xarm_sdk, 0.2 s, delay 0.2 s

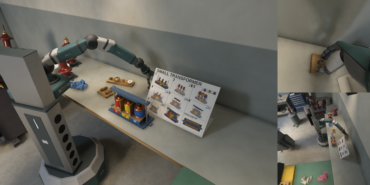R 463 -614 42, 0 0 -100, 53 -85 0, 40, tips 15 19 124, 21 74 125, 4 75 126. Base. Camera -732 -925 814, 77 28 -57, 32 -95 -4
arm.set_servo_cartesian([462.6, -613.7, 42.3, -180.0, 0.0, 32.1])
arm.set_gripper_position(356)
arm.move_thumb(15.2, 19.2, 124.3)
arm.move_index(20.9, 74.3, 125.4)
arm.move_middle(3.7, 74.6, 125.5)
base.move(0.0, 0.0, 0.0)

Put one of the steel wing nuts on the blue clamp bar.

arm.set_servo_cartesian([462.5, -613.9, 41.7, -180.1, 0.0, 32.1])
arm.set_gripper_position(266)
arm.move_thumb(15.2, 24.2, 124.3)
arm.move_index(20.9, 69.3, 125.4)
arm.move_middle(3.7, 68.6, 125.5)
base.move(0.1, 0.0, 0.0)
